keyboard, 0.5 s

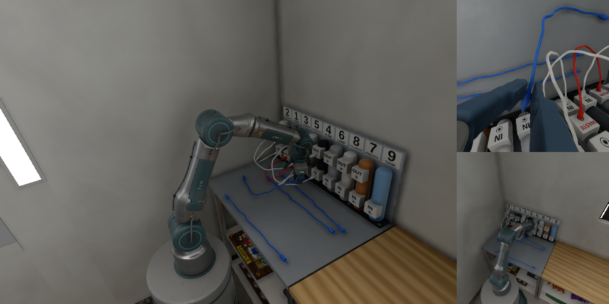R 225 726 1001, 0 95 30, 3 -30 95, 12. Base. Camera 867, -6 48 88, 99 13 0

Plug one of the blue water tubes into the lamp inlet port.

> d67 f60 w6 i6 q23 l1 x3
